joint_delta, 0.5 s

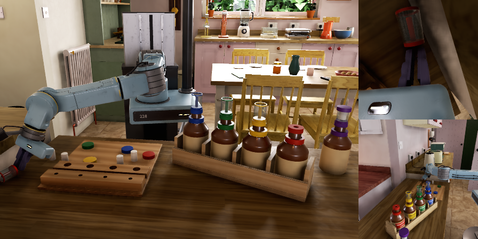R joints -2 87 -81 81 79 63 108, 611 -420 32, 23 -44 -87, -50 -82 29, 7. Torso joints 467. Base. Camera 1453 -63 464, -93 13 -35, 13 99 1

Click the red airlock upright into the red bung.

R456479487514453513538493 B500500500
